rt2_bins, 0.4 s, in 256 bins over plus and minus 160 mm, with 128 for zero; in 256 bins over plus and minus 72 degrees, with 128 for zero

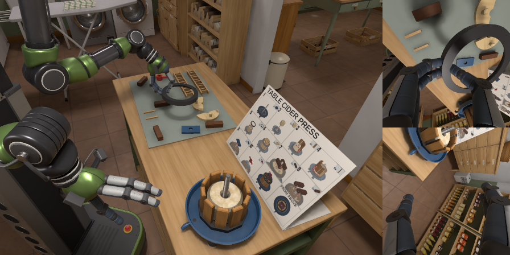R 458 -170 295, 76 10 -64, 63 9 77, 126, tips 0 -75 146, 12 74 147, -12 74 147. L 305 452 168, 18 -3 -98, 98 14 17, 11, tips 0 14 144, 12 -14 145, -12 -15 145. Base. Camera 639 -407 773, -18 72 -67, 97 25 1

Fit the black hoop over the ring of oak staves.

0 128 128 128 128 128 128 0 128 128 128 128 128 128 128 128 128 179 61 150 128 129 112 254 128 129 129 128 128 128 128 128 128 128 128 128
